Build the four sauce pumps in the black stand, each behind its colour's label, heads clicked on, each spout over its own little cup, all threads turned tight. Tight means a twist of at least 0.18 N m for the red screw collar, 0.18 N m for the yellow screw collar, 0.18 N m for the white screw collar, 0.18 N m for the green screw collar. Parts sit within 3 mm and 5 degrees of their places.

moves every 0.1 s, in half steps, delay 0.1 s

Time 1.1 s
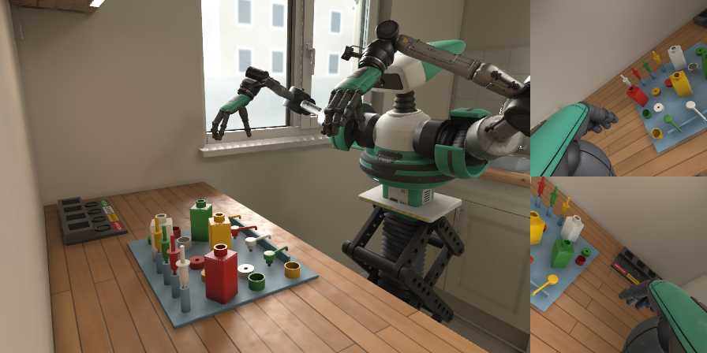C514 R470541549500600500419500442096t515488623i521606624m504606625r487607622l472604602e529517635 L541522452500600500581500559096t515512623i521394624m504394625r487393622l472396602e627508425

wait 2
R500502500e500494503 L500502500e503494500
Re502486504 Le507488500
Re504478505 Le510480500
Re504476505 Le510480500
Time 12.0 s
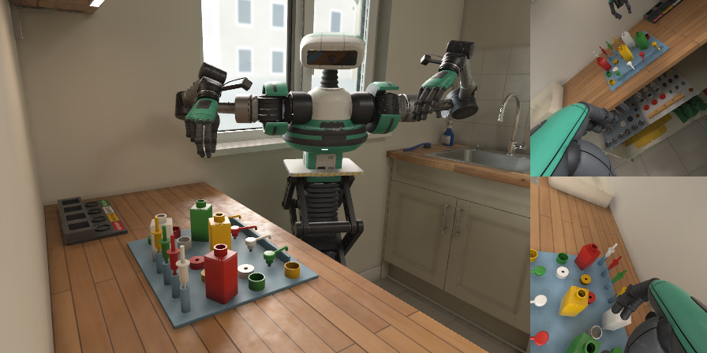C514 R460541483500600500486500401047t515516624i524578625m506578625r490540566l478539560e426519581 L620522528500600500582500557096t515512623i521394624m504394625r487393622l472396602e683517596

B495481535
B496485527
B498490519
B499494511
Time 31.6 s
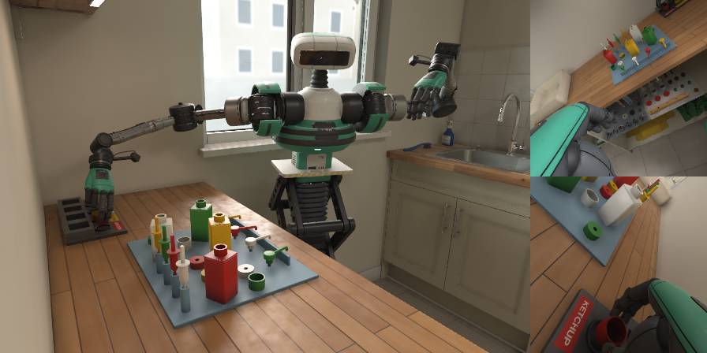C514 R377593497482598489549500413029t515525624i524569625m506569625r490542556l478542551e420530587 L619522537500600500575500566096t515512623i521394624m504394625r487393622l472396602e671517613

R496518502
R499514502497500500500
R505506504
R508502503501500498500
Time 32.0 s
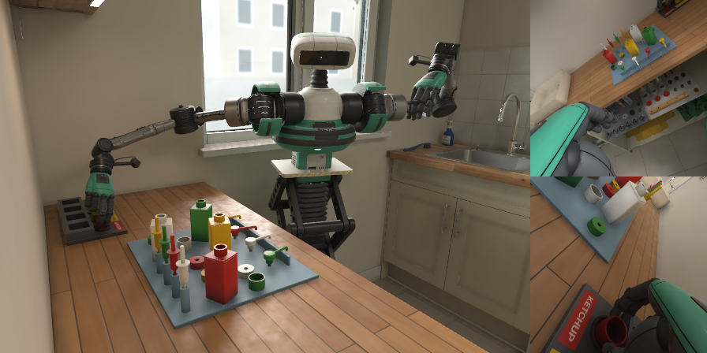C514 R376596497481597485551496414029t515525624i524569625m506569625r490542556l478542551e420532588 L619522537500600500575500566096t515512623i521394624m504394625r487393622l472396602e671517613

R503502502508500489500
R495504496514500478500
R492506494515500476500
R492506494514500481500
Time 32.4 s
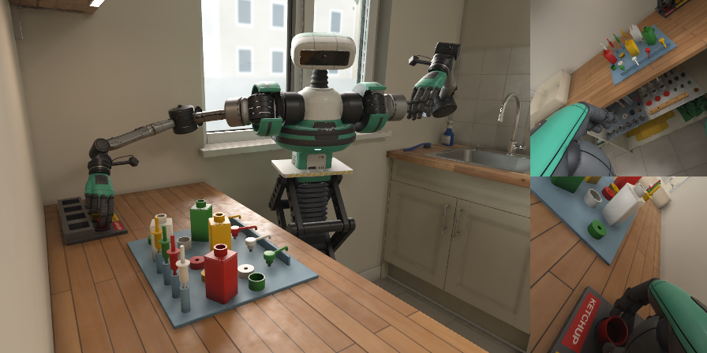C514 R377597497489599489550496414029t514525624i524569625m506569625r490542556l478542551e419532583 L619522537499600500575501566096t515512623i521394624m504394625r487393622l472396602e671517613

R495504496
R498502499502500497500
hold
hold
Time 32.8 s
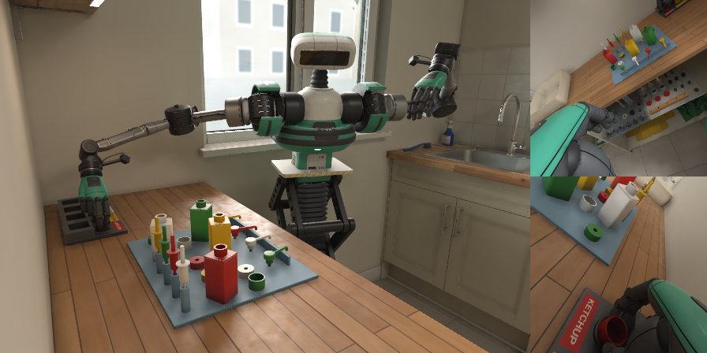C514 R376597497498600496550497414029t515525624i524569625m506569625r490542556l478542551e419531575 L619522537499600500575501566096t515512623i521394624m504394625r487393622l472396602e671517613

Rt502509499i499495499m500496499
R499502502502498501500t500503500i500498500m500499500
R499502502500500500500t500499500i500501500m500501500
R498502499500504500500i500501500m500501500
R498502499499502502500t500498500i500502500m500502500
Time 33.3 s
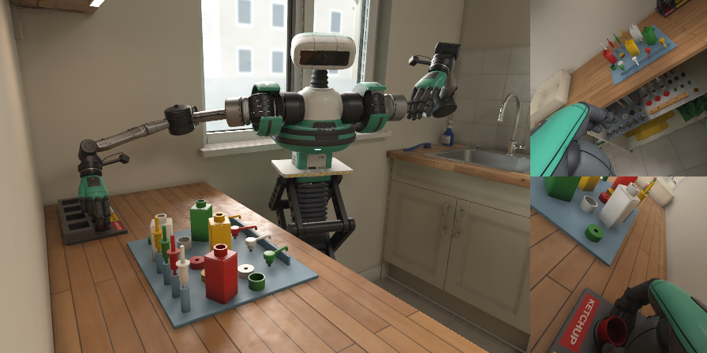C514 R376597497498600496551497414031t515524624i524570626m506569625r490542556l478542551e419531575 L619522537499600500575500566096t515512623i521394624m504394625r487393622l472396602e671517613

R502496501499496502500t500498500i500503500m500503500
R510470503500498500500t500496500i500504500m500504500
R522442501t500497500r500499502l500499502
R541428491500502500500m500502500r500499504l501498503
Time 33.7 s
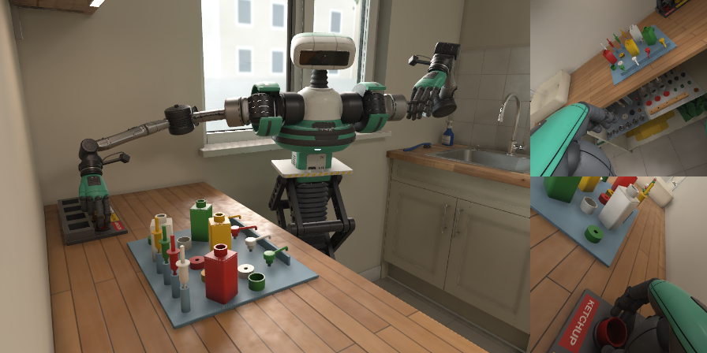C514 R377595497498600496551497414037t515521624i524573625m506573625r490542556l478542551e419531577 L619522536500600500575500566096t515512623i521394624m504394625r487393622l472396602e671517613

R565430476500504500500t500499500r501497505l501498506
R577438459501504498500r500499506l500500504
R579448449501504498500l500500503
R581458440501504498500m501501500r500501503l500500502
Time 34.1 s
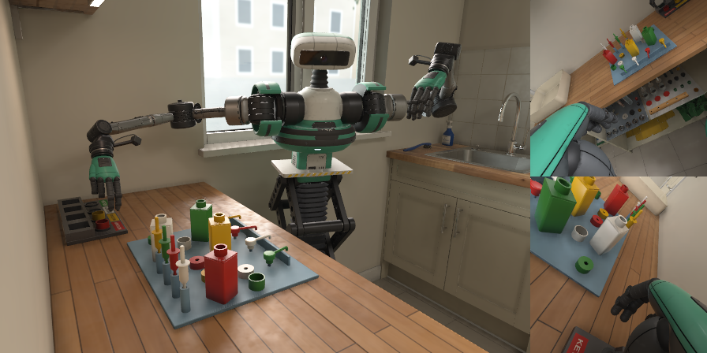C514 R389581492498600496549498413041t515519624i524575626m506575625r490540562l478540556e419527584 L619522537500600500575500566096t515512623i521394624m504394625r487393622l472396602e671517613

R582464436501504498500r500500502
R581468433500504497500t500499500r500500502
R580472432500504497500l500500501
R578476431500504500500e497498453
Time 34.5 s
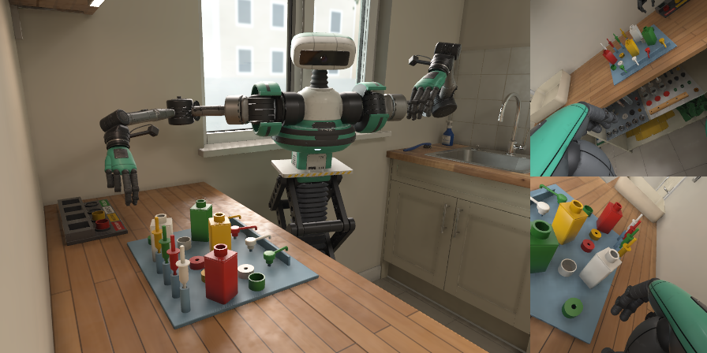C514 R407573479498600497546498411041t515519624i524575626m507575625r490540565l478540558e418524580 L619522536500600500575500566096t515512623i521394624m504394625r487393622l472396602e671517613

R579478429500504500500
R580478427500504500500l501499501
R578482428501506498500
R578484428
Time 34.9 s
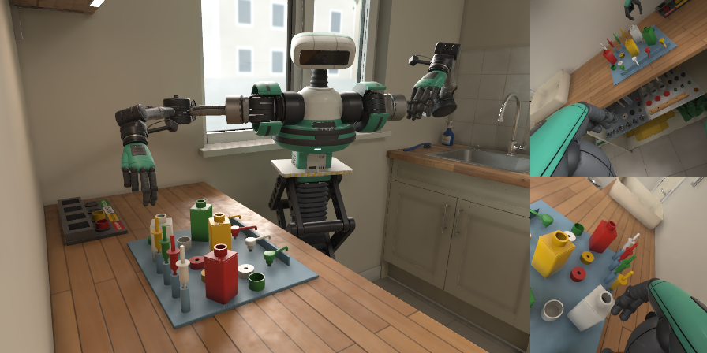C514 R424568464499600498543499410042t515518624i524575626m507576625r490540566l478540559e418523569 L619522537500600500575500566096t515512623i521394624m504394625r487393622l472396602e671517613

R579488426500504500500
R577488425500506500500
R577490425
R575492424500504500500
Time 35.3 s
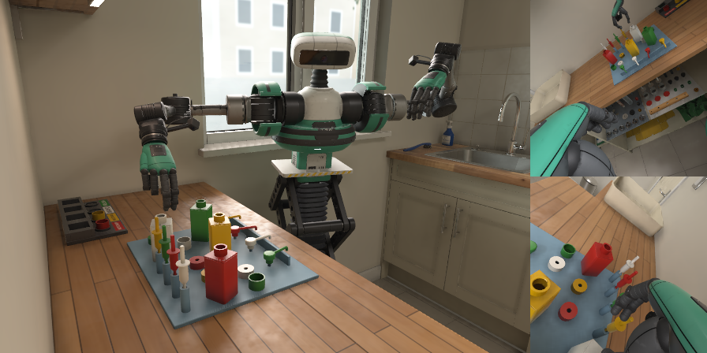C514 R441565448499600499539500408042t515518624i524575626m507576625r490540566l479539560e421521553 L619522537500600500575500566096t515512623i521394624m504394625r487393622l472396602e671517613

R575494424500504500500
R575498424498504499500
R575502424498504499500e549488422
R574506425500504500500e558490424
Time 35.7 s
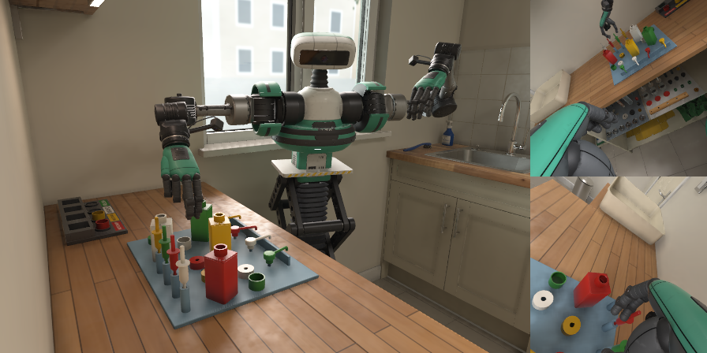C514 R458564431500600500537500407042t515518624i524575626m507576625r490540566l479539560e430520535 L619522536500600500575500566096t515512623i521394624m504394625r487393622l472396602e671517613

R570510428499504502500e563496427
R557524442
R538528458
R518518479
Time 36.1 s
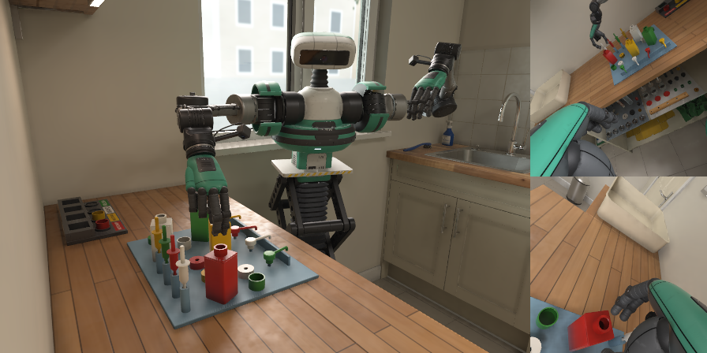C514 R473567417500600501535501406042t515518624i524575626m507576625r490540566l479539560e443519520 L619522536500600500575500566096t515512623i521394624m504394625r487393622l472396602e671517613

R505506494
hold
hold
hold
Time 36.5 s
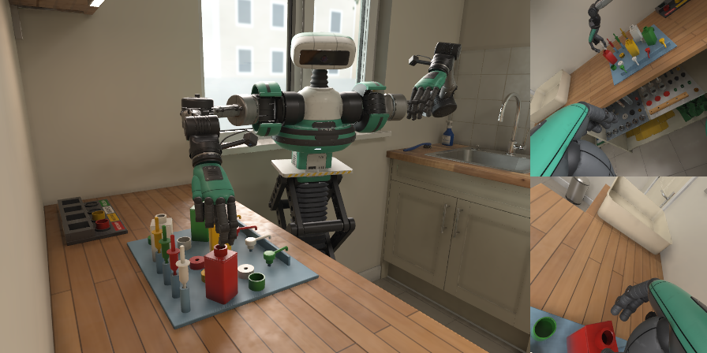C514 R475569414500600500534500406042t515518624i524575626m507576625r490540566l479539560e446520518 L619522537500600500575500566096t515512623i521394624m504394625r487393622l472396602e671517613

hold
R494516498500502500500t501502500i500498500m500499500
R491532496t501507499i499496499m499497499r500500499l500500498
R494536498t500501500i500499500m500499500r500500501l500500499
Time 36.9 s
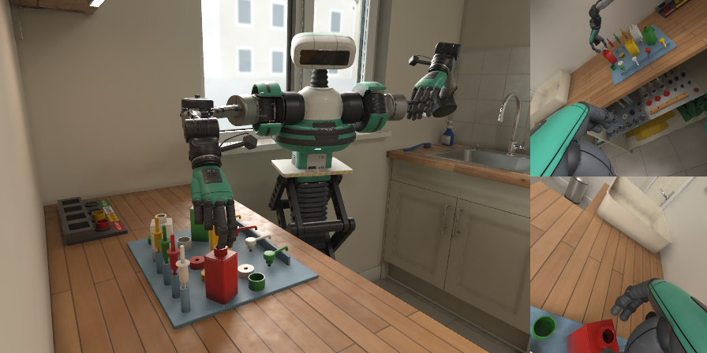C514 R475572413500600500534500406040t515519624i524574625m507575625r490540566l479539560e446521518 L619522537499600500575500566096t515512623i521394624m504394625r487393622l472396602e671517613

R497530500i500501500l500500501
R500518500r500500501l500500501
hold
hold
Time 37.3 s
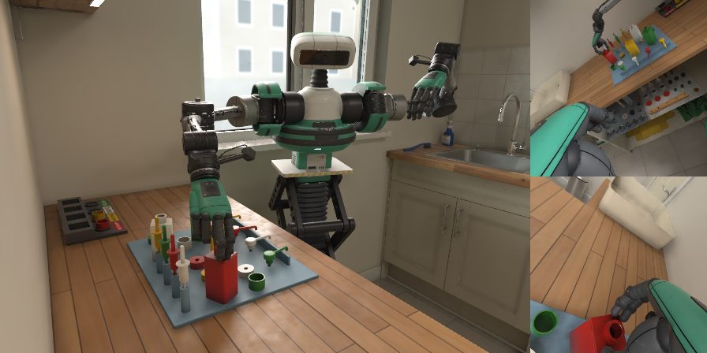C514 R474577413500600500534500406039t515520624i524574625m507574625r490540567l479539560e446523517 L619522536500600500575500566096t515512623i521394624m504394625r487393622l472396602e671517613

hold
hold
R499500502
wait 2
R500500500501500498500
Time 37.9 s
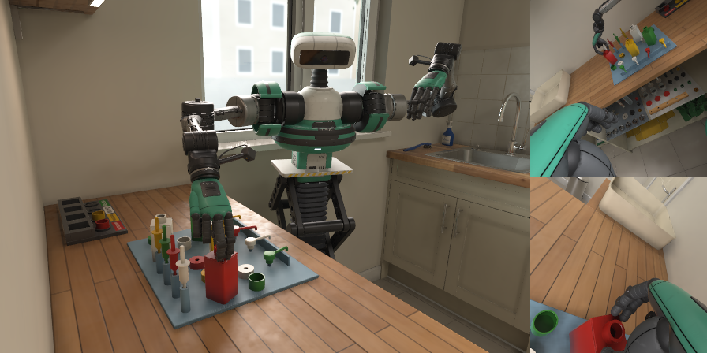C514 R474577413500600500534500406039t515520624i524574625m507574625r490540567l479539560e446523517 L619522536500600500575500566096t515512623i521394624m504394625r487393622l472396602e671517613

hold
hold
Rt500502500i500497500m500497500
R500500503500498500500t500508500i500492500m500492500
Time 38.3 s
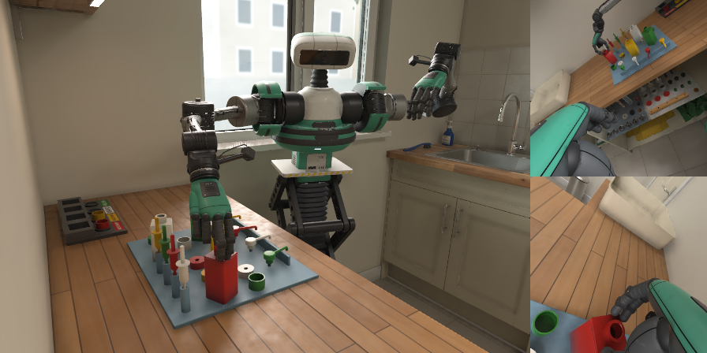C514 R474577413501600500534500406039t515520624i524574625m507574625r490540567l479539560e446523517 L619522536500600500575500566096t515512623i521394624m504394625r487393622l472396602e671517613

R500500503500500500500t500511500i500488500m500488500
R500500500500502500500t500511500i500489500m500488500
Rt500508500i500495500m500495500
R500496500500498500500t501504499i499498499m499498499r500500499
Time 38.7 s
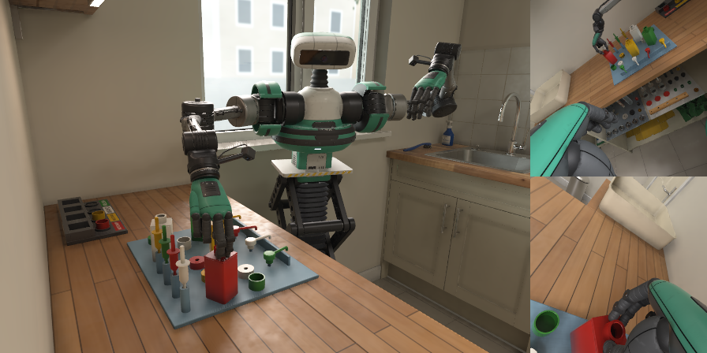C514 R474577413501600500533500406021t515528625i524564626m507564626r490540567l479539560e446523517 L619522537500600500575500566096t515512623i521394624m504394625r487393622l472396602e671517613

R502468507t502515495i498493497m499493496r500500497l500501498
R506434512500502500500t503524491i498488496m499488494l501500497
R501410523500506503500t503527489i498487495m499487494r500500497l501500497
R491402536500508503500t502527489i498485495m500486494r500500497l501501497e473462523
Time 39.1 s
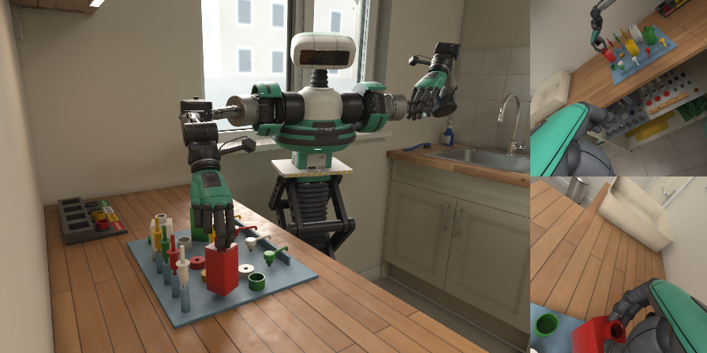C514 R475570415500600500534500406019t515529624i523563625m506563625r490540564l479539558e444521519 L619522536500600500575500566096t515512623i521394624m504394625r487393622l472396602e671517613

R475406548500508503500t502526490r500500497l501500498
R459418557502510504500r500500497l500500498
R442436562502510504500m499486494r500500497l500500498
R432450566502510504500
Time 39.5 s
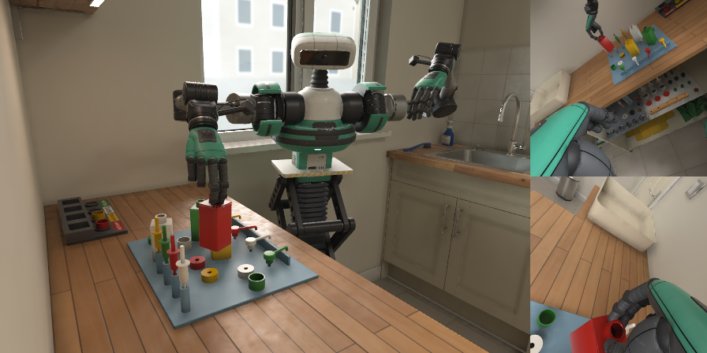C514 R470551424497600500527501404018t515530624i524562625m507563625r490540561l479540555e437515526 L619522537499600500575500566096t515512623i521394624m504394625r487393622l472396602e671517613

R424464571504510505500r500501497l500501498
R421474571502510507500
R416486570501510506500
R413492568502510504500r500501499l500501499
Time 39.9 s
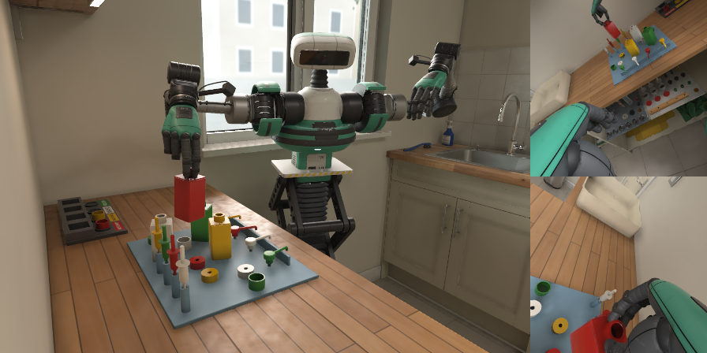C514 R454542439493600501520502402018t514530624i524562625m507563625r490541558l479541552e427516540 L619522536499600500575500566096t515512623i521394624m504394625r487393622l472396602e671517613

R412500567504510505500
R411504564502510507500
R411510564501512506500t504527490r499501499
R411512564501512506500
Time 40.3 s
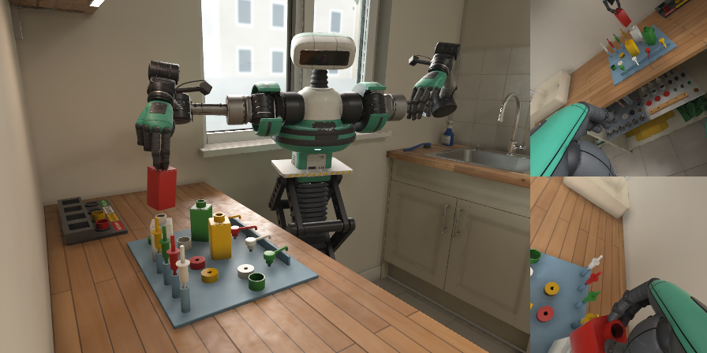C514 R435542453490599502512503401018t514530624i524562625m507563625r490542557l478542551e421520554 L619522536499600500575500566096t515512623i521394624m504394625r487393622l472396602e671517613

R412516562501510506500e491524560 Le499500502
R412520560501510506500e494526555
R412522557501510506500
R410526556501510506500
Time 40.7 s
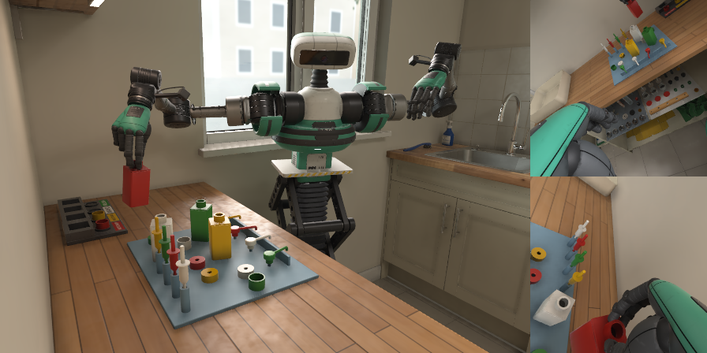C514 R415545466486599503503503400018t515530624i524562625m507563625r490542556l478542551e418525568 L619522537499600500575501566096t515512623i521394624m504394625r487393622l472396602e671517613

R409528553500510507500
R409530553500510507500
R409532550499510504500
R410536546499510504500e504516528
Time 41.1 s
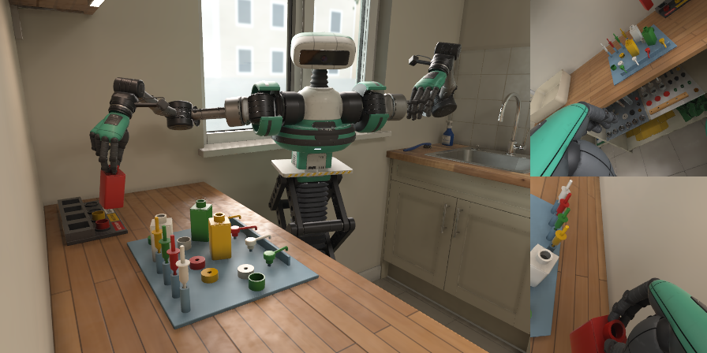C514 R395552478482598504496503400018t515530624i524562625m507563625r490542556l478542551e418528579 L619522537500600500575500566096t515512623i521394624m504394625r487393622l472396602e671517613

R411542541501510506500e504518518
R413542531499508504500e503512510
R425542517499504504500
R444536506500502503500
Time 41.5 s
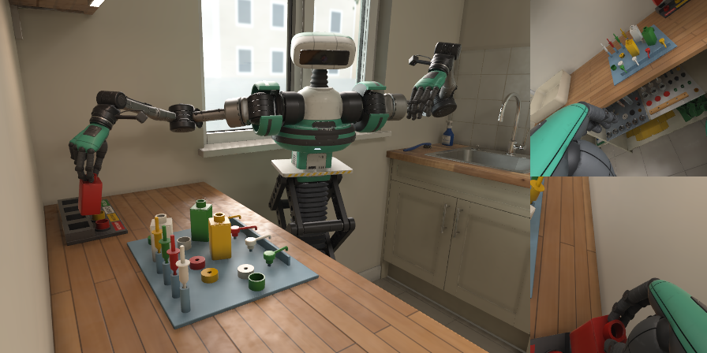C514 R376560486480598505489502401018t515530624i524562625m507563625r490542556l478542551e419531583 L619522537500600500575500566096t515512623i521394624m504394625r487393622l472396602e671517613

R470518500
hold
R500498500
hold
